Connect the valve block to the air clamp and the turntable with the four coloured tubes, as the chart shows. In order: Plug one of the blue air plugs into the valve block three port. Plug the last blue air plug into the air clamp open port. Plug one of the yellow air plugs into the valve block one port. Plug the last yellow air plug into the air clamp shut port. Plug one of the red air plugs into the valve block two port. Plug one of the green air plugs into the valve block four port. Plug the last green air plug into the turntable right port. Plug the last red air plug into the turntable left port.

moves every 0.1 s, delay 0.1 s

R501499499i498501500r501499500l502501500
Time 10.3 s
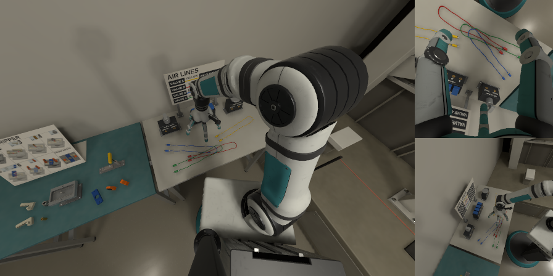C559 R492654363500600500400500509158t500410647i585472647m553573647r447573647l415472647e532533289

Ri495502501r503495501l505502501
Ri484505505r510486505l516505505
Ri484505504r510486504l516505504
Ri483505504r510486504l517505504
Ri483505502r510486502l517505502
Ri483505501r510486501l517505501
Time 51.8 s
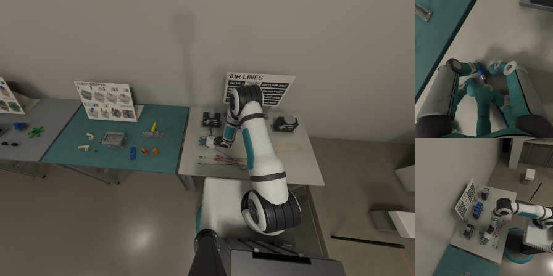C559 R491732380437569535560572466029t500473647i525495647m490486610r513481586l475494648e533588342

R501501499i497497499
Ri496496498l502498499
Ri496496498
Ri496501500l505500500
Ri494504500l508502499
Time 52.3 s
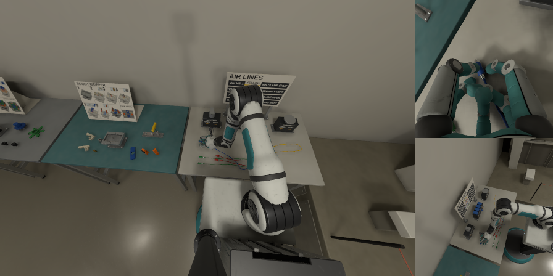C559 R491732380437569535560572466029t500473647i521490646m490486610r513481586l477492647e533588342

Ri493505499l509503498
Ri491505497l510505497
Ri490505496l510505496
Ri491505496l509506496
Rt500502499i491506496l509506495
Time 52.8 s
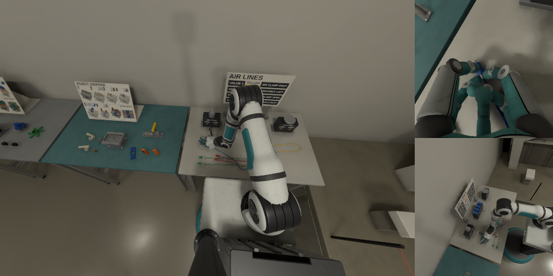C559 R491732380437569535560572466029t500474647i511496644m490486610r513481586l489496644e533588342

Rt500503498i490506495l510506494
hold
Ri491504494
Rl511504494
hold
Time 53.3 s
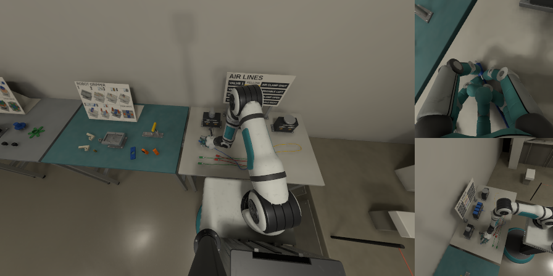C559 R491732380437569536560572466027t500477645i510498645m490486610r513481586l489498645e533588342

hold
Ri493503498l507504498
Ri487504492l514504491
Ri487504491
hold
hold
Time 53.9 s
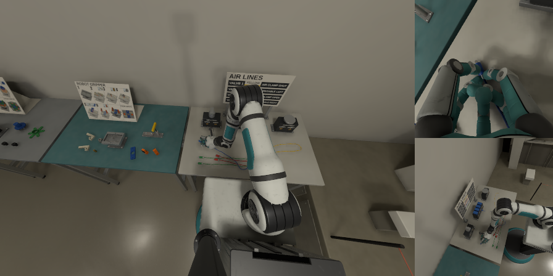C559 R491732380437569536560572466027t500477645i510498645m490486610r513481586l490498645e533588342

hold
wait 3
R501495498
R501488498
R501483500496501500500
R501482500490503498500i487501492
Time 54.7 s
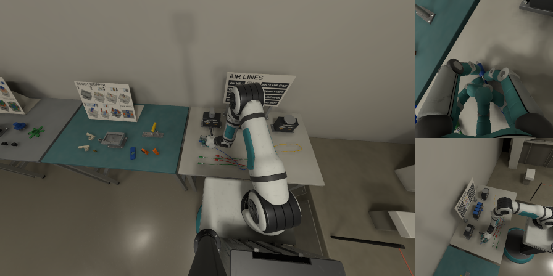C559 R491729380437570535560572465027t500477645i510501644m490486610r513481586l490500644e533585341

R501483501485506495500
R500485501482508493500
R501487502484509490500l513502492
R502489503487510488500l513503491
R502490504491511487500
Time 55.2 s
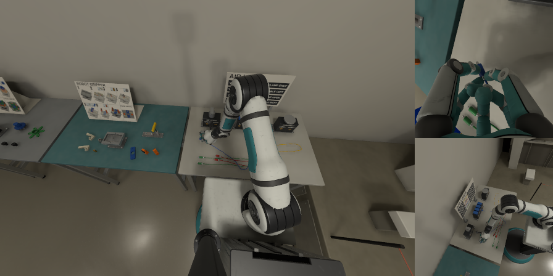C559 R491722381451584521561551440027t500477645i510501644m490486610r513481586l490501644e531573335

R502492504494513486500
R502493504498515486500
R503493505502517487500
R503495504503516489500
R503497503504514490500
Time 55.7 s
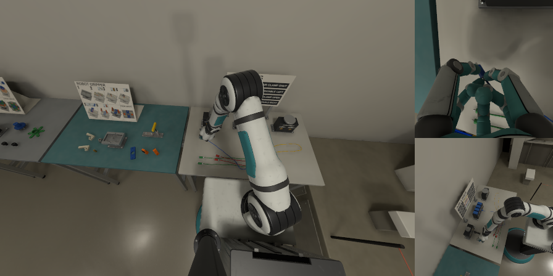C559 R493718384479594526552533422027t500477645i510500644m490486610r513481586l490503644e523566329

R503497503505513491500
R503498503507514492500
R504498505510517492500
R504498506513518493500
R503499506515517496500
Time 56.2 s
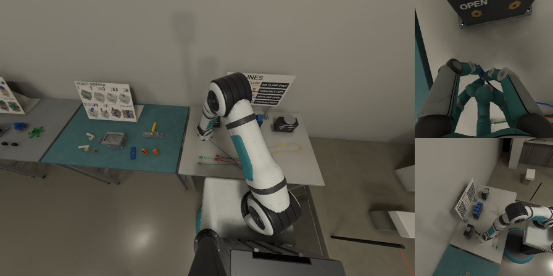C559 R496717388503591541534537414027t500477645i509499644m490486610r513481586l490503644e514566325

R504500506516515500500
R504501507518514504500
R503501509519513507500
R503503513516510508500
R503504517512507508500
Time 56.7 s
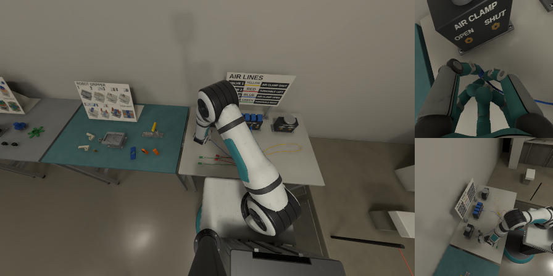C559 R497717393513575564510564423027t500477645i509499644m490486610r513481586l490504644e507572325

R504505519508505505500
R503505517504503503500
R502503510502502501500
hold
hold
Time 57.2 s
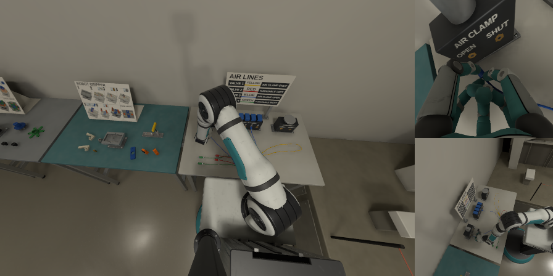C559 R498720402513569571500571430027t500477645i509499644m490486610r513481586l490504644e507579329

hold
R500498500501506500500
R498497502501512500500
R497497502501514500500
R498497502502513500500
